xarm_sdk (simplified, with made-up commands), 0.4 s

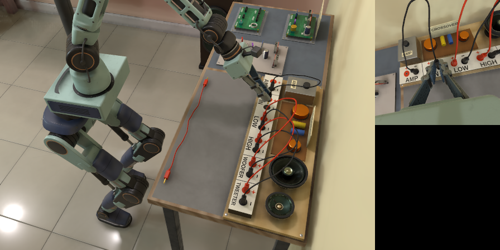R 640 21 948, 62 -5 -78, -5 -100 2, 11. Base. Camera 630 -831 1801, -19 61 -77, 97 24 -5
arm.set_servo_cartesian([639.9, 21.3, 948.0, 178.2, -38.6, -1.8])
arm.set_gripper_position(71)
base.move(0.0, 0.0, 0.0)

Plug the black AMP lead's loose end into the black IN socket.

arm.set_servo_cartesian([638.2, 21.2, 943.1, 179.4, -40.1, -3.5])
arm.set_gripper_position(0)
